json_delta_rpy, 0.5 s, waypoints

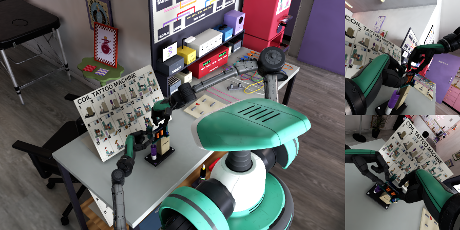R 465 -119 1082, 4 1 -100, 98 19 4, 7, tips 9 32 125, 22 63 126, 6 44 72, -10 41 65, -21 41 57. L 465 -53 1055, -18 -97 -15, -84 23 -49, 1, tips 15 -35 125, 16 -59 125, 7 -44 74, -10 -40 66, -22 -39 60. Base. Camera -223 566 1950, 51 -56 -65, -74 -67 0

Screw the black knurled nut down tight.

{"right": {"position": {"x": 0.0, "y": 0.0, "z": -0.1}, "grip": 0.00, "thumb": {"thumb_x": 1.9, "thumb_y": 13.3, "thumb_z": -1.1}, "index": {"index_x": 0.1, "index_y": -13.4, "index_z": -2.4}, "middle": {"middle_x": 0.0, "middle_y": -0.1, "middle_z": -0.4}, "ring": {"ring_x": -0.1, "ring_y": 0.0, "ring_z": -0.7}, "little": {"little_x": 0.2, "little_y": 0.0, "little_z": 0.0}}, "left": {"thumb": {"thumb_x": 0.0, "thumb_y": 0.1, "thumb_z": 0.0}, "index": {"index_x": -0.2, "index_y": 0.0, "index_z": 0.0}, "middle": {"middle_x": 0.0, "middle_y": 0.1, "middle_z": 0.0}, "ring": {"ring_x": 0.0, "ring_y": -0.1, "ring_z": -0.5}, "little": {"little_x": 0.4, "little_y": 0.5, "little_z": -0.7}}, "base": {"forward": 0.0, "left": 0.1, "turn_left": 0.0}}
